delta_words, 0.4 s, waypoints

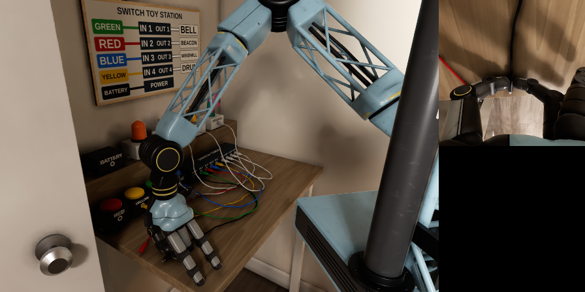R -121 521 584, 4 100 -3, 78 -5 -63, 4, tips 0 -16 158, 30 124 158, 0 11 160, -30 124 158. Base. Camera 528, 0 35 94, 100 0 0

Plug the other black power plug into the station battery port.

R up 14 cw 1 close 4t500505498i500496504m500493497r500493506 B500500500
